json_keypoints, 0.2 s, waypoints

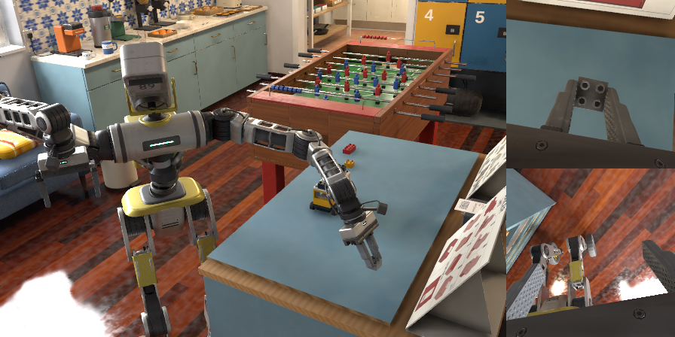R 377 -273 1142, 0 0 -100, 0 -100 0, 110. L 629 451 897, 42 25 -87, 50 -87 0, 30. Base. Camera 1565 -187 1743, -85 28 -45, 34 94 -5
{"right": {"points": [376.9, -273.3, 1261.5, 377.0, -208.3, 1141.5, 376.8, -338.3, 1141.5]}, "left": {"points": [578.3, 421.9, 1001.4, 641.3, 429.4, 896.5, 616.1, 473.2, 896.6]}, "base": [0.0, 0.0, 0.000]}

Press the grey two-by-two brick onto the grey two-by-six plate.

{"right": {"points": [376.6, -273.0, 1261.7, 376.7, -208.0, 1141.7, 376.6, -338.0, 1141.7]}, "left": {"points": [524.7, 434.1, 1023.8, 579.6, 454.8, 918.6, 569.0, 472.3, 918.5]}, "base": [-0.1, 0.0, 0.000]}
